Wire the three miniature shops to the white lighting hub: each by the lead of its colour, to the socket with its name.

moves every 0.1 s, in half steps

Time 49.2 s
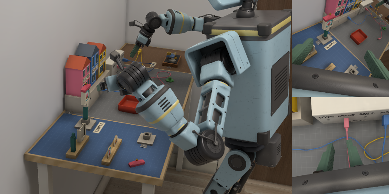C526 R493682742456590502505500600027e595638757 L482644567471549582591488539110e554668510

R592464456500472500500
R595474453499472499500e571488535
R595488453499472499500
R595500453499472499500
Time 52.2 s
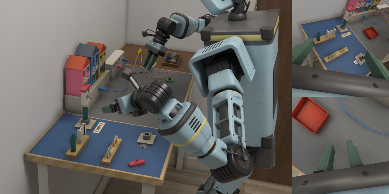C526 R512679694463590475445500583027e592638759 L488644531455549574581488557110e571668491

R578522493500466500500
R579532495502464499500
R576544494502464499500
R567554495500464500500
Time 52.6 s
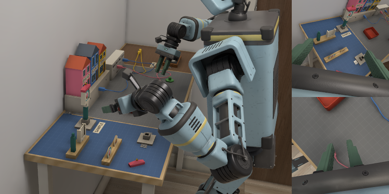C526 R531686693472590467424500564027e605639762 L488644531455549574581488557110e571668491

R554558496500468500500
R541558499502474499500
R523550500502484499500
R510538501
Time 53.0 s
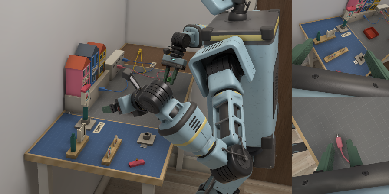C526 R540697693479590462413500549027e611642762 L488644531455549574581488557110e571668491

R503520501
R500506500500500500500
hold
hold
R500512493
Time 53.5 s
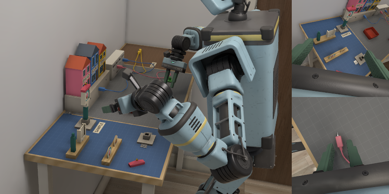C526 R540700692479590462412500548027e612643762 L488644531455549574581488557110e571668491

R499526487500498500500e487506498
R499530487
R498528489
R502526492
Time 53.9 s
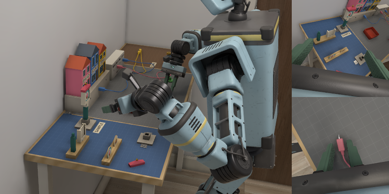C526 R540705690479590461412500547027e609645761 L488644531455549574581488557110e571668491

R502524496
R500520500
R500518500
R500510500
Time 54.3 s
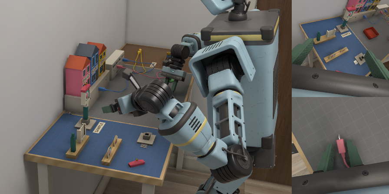C526 R540710689479590461412500547027e609647761 L488644531455549574581488557110e571668491

hold
hold
R500500500501500502473
hold
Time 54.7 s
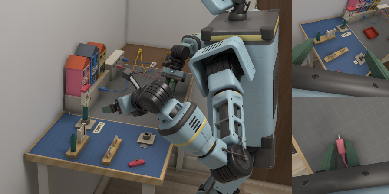C526 R540711689479590462412499547015e609647761 L488644531455549574581488557110e571668491

hold
hold
R498490501
R498472501
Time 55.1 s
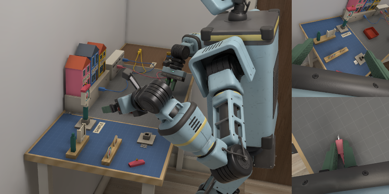C526 R540709689479590462412499547013e609647761 L488644531455549574581488557110e571668491

R488450507500502500500
R474434518499506498500
R452436533497512499500
R432452545498516501500
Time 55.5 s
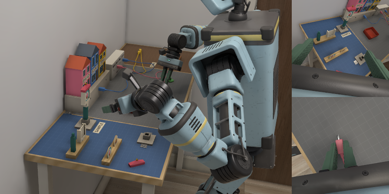C526 R533697695477590462415500553013e608642762 L488644531455549574581488557110e571668491

R417466556500520500500
R412472559500522500500
R412474559501522502500e459490494
R412474559501522502500
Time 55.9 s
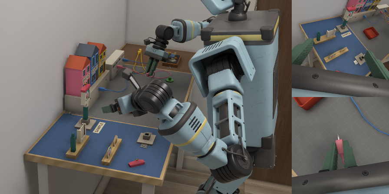C526 R513691707471590467424500565013e600641761 L488644531455549574581488557110e571668491

R409474547500524500500
R410476528500530500500
R415478497501534502500
R429484463501536502500
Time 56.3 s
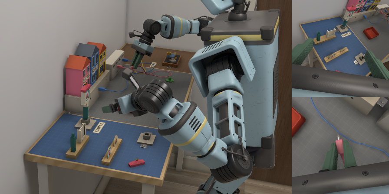C526 R497686712465590473438500579013e587641757 L488644531455549574581488557110e571668491

R446492432500536500500
R458496413500536500500e432498464
R467498401498534501500e429498459
R471498401498532501500
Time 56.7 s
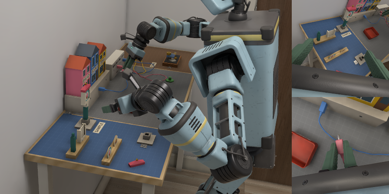C526 R486685692459590484464500593013e572641749 L488644531455549574581488557110e571668491

R473502400499532498500
R471496401500534500500
R472498398500534500500
R473500400500534500500
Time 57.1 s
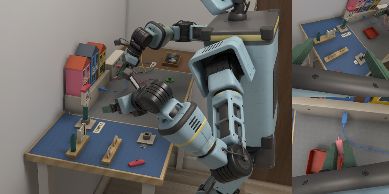C526 R480685670456590495488499599013e555642734 L488644531455549574581488557110e571668491

R471502401498534501500e434498409
R469504402498532501500
R466516411500530500500
R457540423500528500500
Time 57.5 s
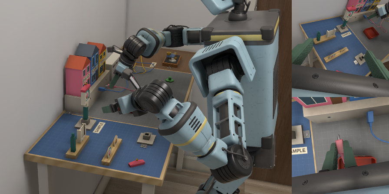C526 R473687650457590506513499599013e542643713 L488644531455549574581488557110e571668491

R452554447498520501500
R454562474498512501500
R464558494
R473542502501502502500
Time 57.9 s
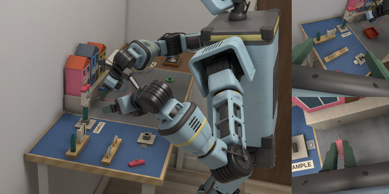C526 R464699644457590509521500598013e538648698 L488644531455549574581488557110e571668491

R486524504
R495510503
hold
hold
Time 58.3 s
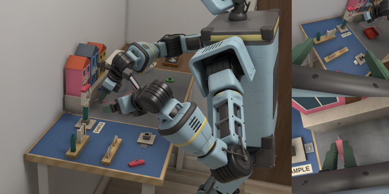C526 R462701645457590510521500598013e538649696 L488644531455549574581488557110e571668491

hold
hold
R498500504499500498500
R493500509e498492504
R488500512
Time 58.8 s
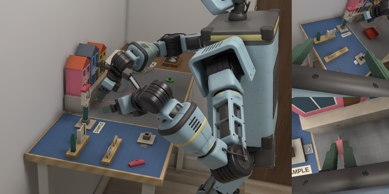C526 R461701646457590509521500598013e538649697 L488644531455549574581488557110e571668491

R486500511
R482498509
R481498507
R481500504
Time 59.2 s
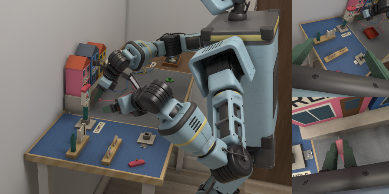C526 R458701647457590509521500598013e538648696 L488644531455549574581488557110e571668491

R483500503
R477500504501500502500
R467500508500500504500
R466502509500500504500
